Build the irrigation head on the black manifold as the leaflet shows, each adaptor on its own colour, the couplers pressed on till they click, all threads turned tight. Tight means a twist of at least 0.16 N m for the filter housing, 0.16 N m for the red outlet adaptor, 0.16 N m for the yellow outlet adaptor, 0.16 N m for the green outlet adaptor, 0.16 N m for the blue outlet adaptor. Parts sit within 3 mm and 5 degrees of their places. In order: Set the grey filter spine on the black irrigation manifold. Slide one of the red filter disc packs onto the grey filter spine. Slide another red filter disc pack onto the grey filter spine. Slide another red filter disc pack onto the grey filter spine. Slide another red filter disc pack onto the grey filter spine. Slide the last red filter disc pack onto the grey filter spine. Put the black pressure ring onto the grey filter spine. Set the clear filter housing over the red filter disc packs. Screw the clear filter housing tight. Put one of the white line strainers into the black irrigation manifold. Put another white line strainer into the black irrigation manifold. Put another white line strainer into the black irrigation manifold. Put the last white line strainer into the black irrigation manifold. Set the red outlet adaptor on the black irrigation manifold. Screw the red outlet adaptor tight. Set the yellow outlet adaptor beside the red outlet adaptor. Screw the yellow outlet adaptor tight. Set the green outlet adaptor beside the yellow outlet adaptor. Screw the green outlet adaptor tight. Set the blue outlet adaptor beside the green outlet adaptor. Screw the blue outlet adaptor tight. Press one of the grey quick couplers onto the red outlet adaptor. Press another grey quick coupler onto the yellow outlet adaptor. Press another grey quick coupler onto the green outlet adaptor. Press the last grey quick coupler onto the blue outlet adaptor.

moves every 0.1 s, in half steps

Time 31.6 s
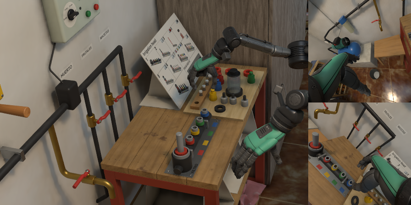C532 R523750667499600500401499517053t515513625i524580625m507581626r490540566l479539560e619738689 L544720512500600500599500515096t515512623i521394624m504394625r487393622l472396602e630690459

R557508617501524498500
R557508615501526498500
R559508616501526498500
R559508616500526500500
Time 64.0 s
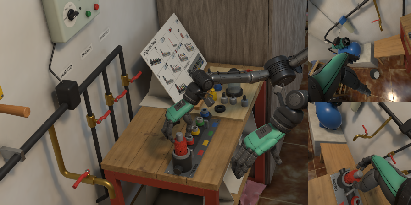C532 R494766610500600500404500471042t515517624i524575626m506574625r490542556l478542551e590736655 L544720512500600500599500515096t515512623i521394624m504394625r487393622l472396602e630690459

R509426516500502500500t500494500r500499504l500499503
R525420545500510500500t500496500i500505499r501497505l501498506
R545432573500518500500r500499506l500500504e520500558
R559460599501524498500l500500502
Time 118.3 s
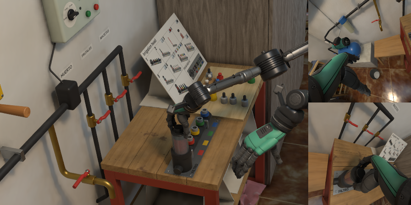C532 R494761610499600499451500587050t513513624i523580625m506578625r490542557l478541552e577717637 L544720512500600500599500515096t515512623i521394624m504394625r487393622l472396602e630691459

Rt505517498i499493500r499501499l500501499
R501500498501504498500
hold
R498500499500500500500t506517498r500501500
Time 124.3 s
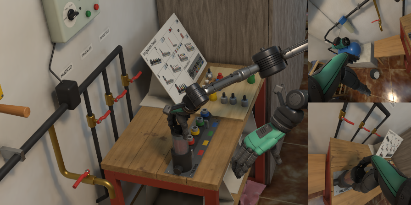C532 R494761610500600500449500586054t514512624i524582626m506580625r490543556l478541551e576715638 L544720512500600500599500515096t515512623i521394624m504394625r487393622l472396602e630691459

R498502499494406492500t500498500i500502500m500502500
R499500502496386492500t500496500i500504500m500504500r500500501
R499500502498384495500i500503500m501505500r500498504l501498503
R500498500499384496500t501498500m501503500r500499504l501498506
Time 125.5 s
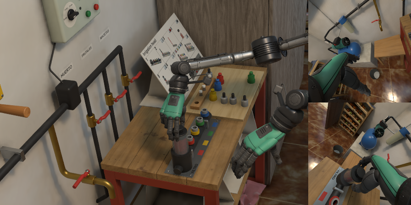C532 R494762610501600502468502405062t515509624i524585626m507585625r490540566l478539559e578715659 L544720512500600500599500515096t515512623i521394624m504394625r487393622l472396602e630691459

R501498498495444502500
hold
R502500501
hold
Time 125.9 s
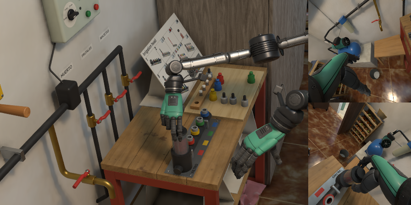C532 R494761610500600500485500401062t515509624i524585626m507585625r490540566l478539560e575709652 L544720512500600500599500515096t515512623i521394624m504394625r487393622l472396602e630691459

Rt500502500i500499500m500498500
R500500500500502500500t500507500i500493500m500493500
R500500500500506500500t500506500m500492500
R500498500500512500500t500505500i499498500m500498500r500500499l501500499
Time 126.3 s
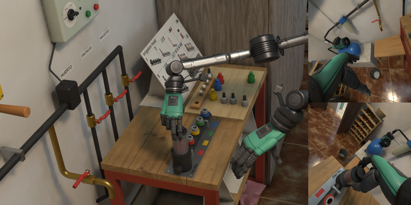C532 R494762610500600500483500402053t515513625i524581626m507580626r490540566l478539560e575710652 L544721512500600500599500515096t515512623i521394624m504394625r487393622l472396602e630691459

R499498502500518500500t501510499i499497499m500497499r500500497l501501498
R499500502500540500500t501518498i499493499m499493498l501500497
R502500501498568499500i499492499r500500497l501500497
R502498501497584501500t501519497i499489499m499490498r500500497l500500498
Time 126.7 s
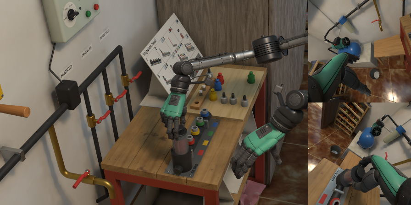C532 R494762610500600501449501414051t515515625i524581625m506581625r490540563l479539556e579715662 L544720512500600500599500515096t515512623i521394624m504394625r487393622l472396602e630691459

R503498499496588501500i499488499m500489498r500500497l500500498
R501498498496576499500r500500497l500500498e519510536
R501498498498560499500i499489499m500490498r500500497l501501498
R501498498498550499500
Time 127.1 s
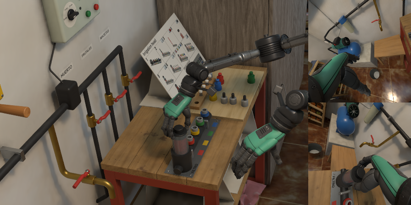C532 R494762610500600501414500449050t515514624i524580625m506579625r490540560l479540554e583719670 L544721512500600500599500515096t515512623i521394624m504394625r487393622l472396602e630691459

R503498499498548499500r500501497l500501498
R503498499498546499500
R501500498498546499500
R501500498500546500500r500501499l500501499
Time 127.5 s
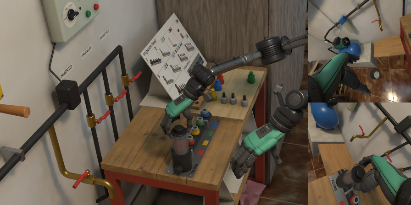C532 R494762610500600500402500480050t514514624i524580625m506579625r490541557l479541552e584720669 L544720512500600500599500515096t515512623i521394624m504394625r487393622l472396602e630691459

R503498499500546500500
R501500498500548500500
R501500498498548499500t502520497r499501499
R503500499500546500500
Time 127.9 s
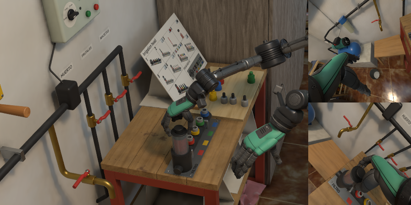C532 R494762610500600500401500514050t514514624i524580625m506579625r490542557l478542551e583722664 L544720512500600500599500515096t515512623i521394624m504394625r487393622l472396602e630691459

R501500498500546500500e488494468
R501500498500548500500
R501500498500548500500
R501500498501546498500
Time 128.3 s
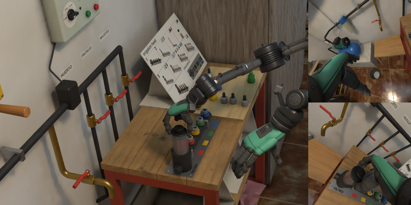C532 R494762610499600500411499546050t514514624i524580625m506579625r489542556l478542551e580721657 L544720512500600500599500515096t515512623i521394624m504394625r487393622l472396602e630691459

R501500498499546497500t504520497r500501499
R501500498498548499500
R501500498500548500500
R501500498501548498500
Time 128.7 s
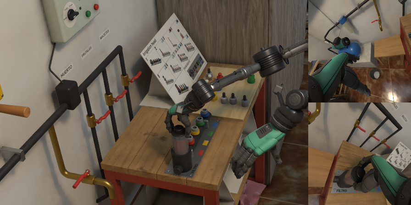C532 R494761610499600500431499572050t512514624i524580625m506580625r490543556l478542551e578720648 L544720512500600500599500515096t515512623i521394624m504394625r487393622l472396602e630691459

R501500498501546498500t507520497
R503500499501538498500
R503500499500526500500
R500500500500496500500t509520497
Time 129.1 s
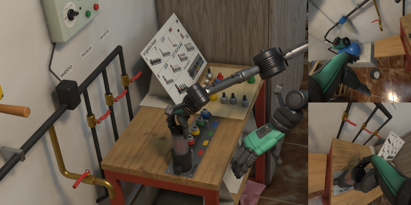C532 R494761610500600501448499586050t511515624i525580625m507580625r490543556l478542551e577717639 L544721512500600500599500515096t515512623i521394624m504394625r487393622l472396602e630691459

hold
hold
hold
hold
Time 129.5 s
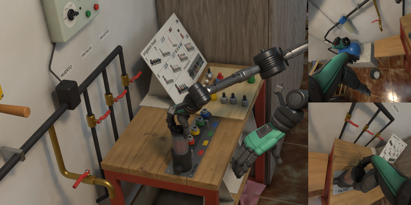C532 R494761610500600501443499582050t514514624i524580625m506579625r490543556l478542551e577718640 L544720512500600500599500515096t515512623i521394624m504394625r487393622l472396602e630691459

R501500498500508500500
R501500498498512499500
R501500498498510499500
Rt509520497i498490499
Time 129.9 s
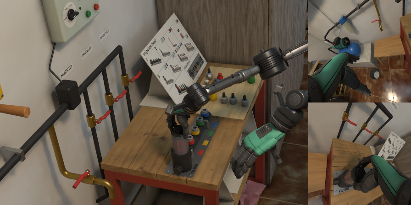C532 R494761610500600500448500585050t513514624i524580625m507580625r490543556l478542551e577717639 L544720512500600500599500515096t515512623i521394624m504394625r487393622l472396602e630691459

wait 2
R501498498t505510499i499495499m499495499
R501496498t499500500i501500500m500499500
Rt500499500i500501500m500501500
R501494498t500498500i500501500m500501500
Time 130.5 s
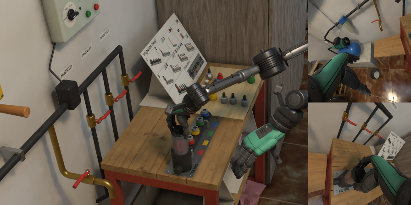C532 R494761610500600500448500585054t512513624i525582626m507582625r490543556l478542551e577717639 L544721512500600500599500515096t515512623i521394624m504394625r487393622l472396602e630691459

R501484498t501498500i500502500m500502500
R503470503t501497500i500502500m500502500
R507456522500498500500t501494500i499505500m500505500r500499504l500499502
R511454546500496500500t501496500i499504500l501498505
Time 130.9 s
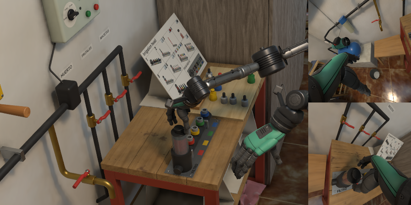C532 R495756611500600500448500585060t513510624i525584626m507584625r490542557l478541552e576716641 L544721512500600500599500515096t515512623i521394624m504394625r487393622l472396602e630691459

R519466579501490498500t501497500i499502500m500502500r500498507l500499504
R528482603501486498500t501499500
R531496617500484500500t501500500r500501503l500500502e536522621
R531504619500484500500r500500502e546516618
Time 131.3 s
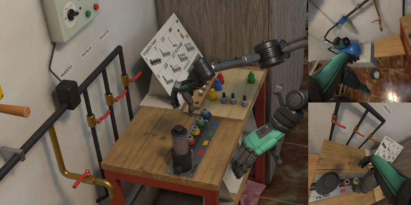C532 R500751633499600500440500580064t514507624i524587626m507587625r490541563l478540556e581720661 L544721512500600500599500515096t515512623i521394624m504394625r487393622l472396602e630691459

R531508619501484498500r500500502e554510608
R531508617501484498500r500499502l500500502e561506600
R531508617500484500500e566500595
R531508617500484500500e568494589
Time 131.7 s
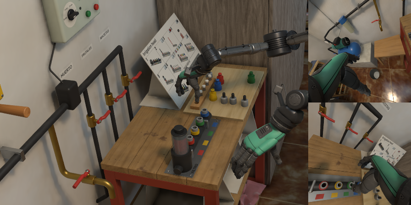C532 R507753657500600500431500572064t515507624i524587626m507587625r490540565l478540558e593721683 L544720512500600500599500515096t515512623i521394624m504394625r487393622l472396602e630690459

R529506616500484500500r500500501l501500501
R529506616500484500500
R529506616500484500500l501499501
R531508617500484500500
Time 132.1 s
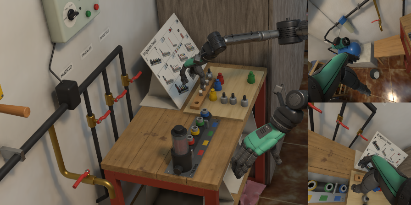C532 R513754681500600500423500563064t515507624i524587626m507587625r490540566l479539560e608718698 L544720512500600500599500515096t515512623i521394624m504394625r487393622l472396602e630691459

R531506617500484500500
R531508617500484500500
R529516616500484500500e564450541
R528528609501484503500
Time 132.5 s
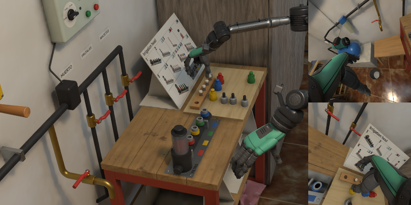C532 R519757705501600500415501553064t515507624i524587626m507587625r490540566l479539560e622709708 L544720512500600500599500515096t515512623i521394624m504394625r487393622l472396602e630691459

R525554593501484503500
R519578572500486500500
R510584544500492500500
R502576518
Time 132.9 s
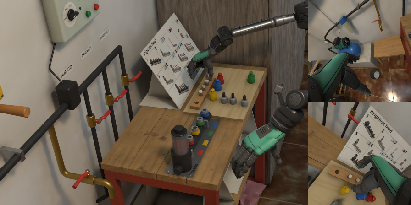C532 R523772718500600500411500546064t515507624i524587626m507587625r490540566l479539560e628707711 L544720512500600500599500515096t515512623i521394624m504394625r487393622l472396602e630691459

R499558502
R501538498
R501518498
hold
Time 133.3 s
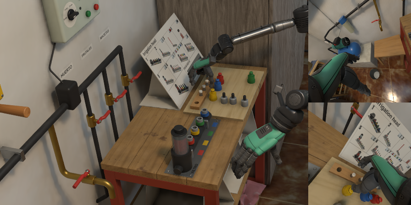C532 R523779718500600500411500546064t515507624i524587626m507587625r490540566l479539560e627711709 L544720512500600500599500515096t515512623i521394624m504394625r487393622l472396602e630691459

R500500500
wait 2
Re499514496
Re506532489
R500500500e508546484
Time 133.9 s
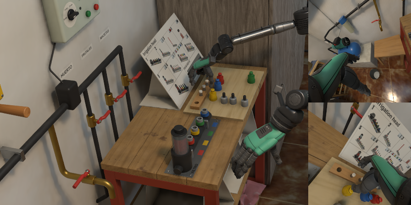C532 R523779718500600500411500546064t515507624i524587626m507587625r490540566l479539560e628714708 L544720512500600500599500515096t515512623i521394624m504394625r487393622l472396602e630691459

Re507552479
Re505556474
Re502560469
Re500562464
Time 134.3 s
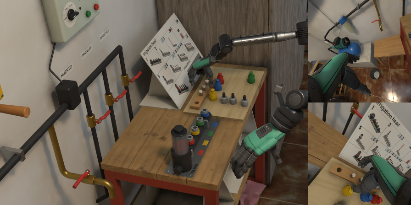C532 R523779718500600500411500546064t515507624i524587626m507587625r490540566l479539560e629725703 L544720512500600500599500515096t515512623i521394624m504394625r487393622l472396602e630691459

R500498500e496562456
R499498502502498501500e492560451
Re487558447
Re482556443
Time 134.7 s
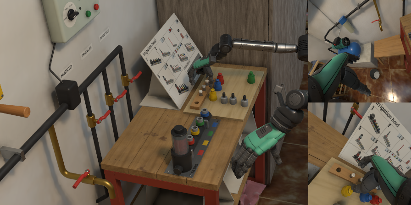C532 R523779718500600500411500545064t515507624i524587626m507587625r490540566l479539560e628738694 L544720512500600500599500515096t515512623i521394624m504394625r487393622l472396602e630691459

Re478548442
Re483530458
hold
hold
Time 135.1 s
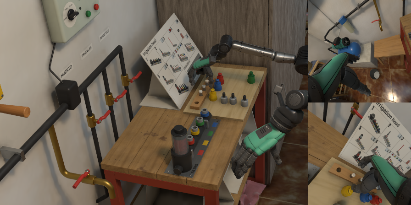C532 R523779718500600500411500545064t515507624i524587626m507587625r490540566l479539560e624744685 L544720512500600500599500515096t515512623i521394624m504394625r487393622l472396602e630691459

hold
R497512503t500503500i500497500m500497500
R494524504t500509500i500492500m500491500
R495536502t500512500i500489500m500488500
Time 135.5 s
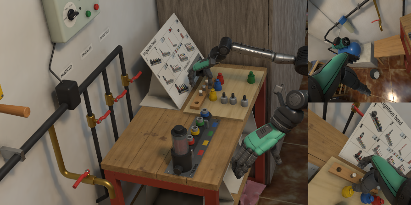C532 R522783719500600500411500545054t515512624i524581626m507581626r490540566l479539560e624744685 L544720512500600500599500515096t515512623i521394624m504394625r487393622l472396602e630691459

R497536501t500511500i500488500m500488500
R498530499t500510500i500488500m500487500
R500520500t500510500i500492500m500494500
Rt500505500i500494500m500494500
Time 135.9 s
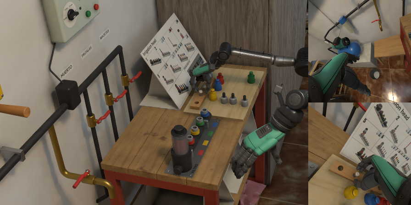C532 R522788719500600500411500545028t515525625i524568626m507568626r490540566l479539560e624745684 L544720512500600500599500515096t515512623i521394624m504394625r487393622l472396602e630691459

Rt500504500i500496500
Rt500501499m500497499
R500500500t501507499i500496499m500496499r500500498l500500498
Rt500504500i500497500m500497500r500500499l501500500
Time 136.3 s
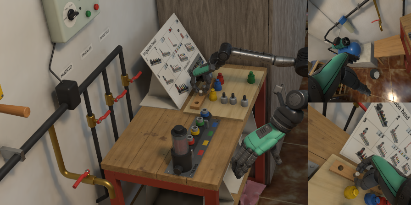C532 R522788719500600500411500545019t515530624i524564625m507564625r490540565l479539559e624745684 L544720512500600500599500515096t515512623i521394624m504394625r487393622l472396602e630691459

Ri500495500m500496500l500500501
R500502500t500502500i500496500m500496500r500500501l500500501
Rt500504500i500495500m500495500
Rt500504500i500495500m500495500
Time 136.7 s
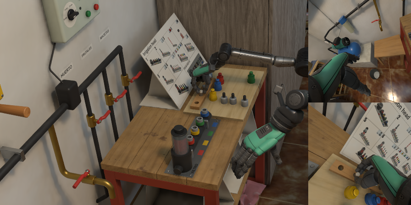C532 R522789719500600500411500545011t515533624i524559626m507559625r490540566l479539560e624745684 L544720512500600500599500515096t515512623i521394624m504394625r487393622l472396602e630691459

Rt500504500i500495500m500495500
Rt500499500i500499500m500495500
Rm500495500
R500498500t500505499i499496499m500499499
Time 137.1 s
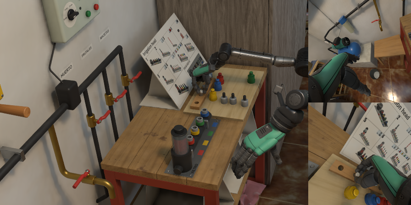C532 R522789719500600500411500545009t515532625i524558626m507554626r490540566l479539560e624745684 L544720512500600500599500515096t515512623i521394624m504394625r487393622l472396602e630691459

R500490500t501509498i499495499r500500497l501500498
R500478500l501500497
R500466500i499495498m499498499r500500497
R501458496r500500497l500500497
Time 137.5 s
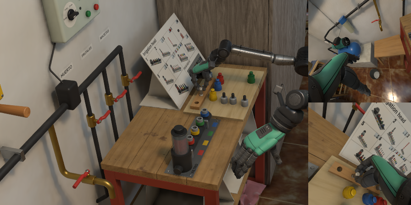C532 R522785719500600500411500545007t515534624i524557626m506556625r490540563l479539557e624745684 L544720512500600500599500515096t515512623i521394624m504394625r487393622l472396602e630691459

R498454487500498500500m500496498r500500497
R494456468500496500500t501507498m500497499r500500497l500500498
R488464438500488500500
R481472409500480500500t501508498r500501498l500501498
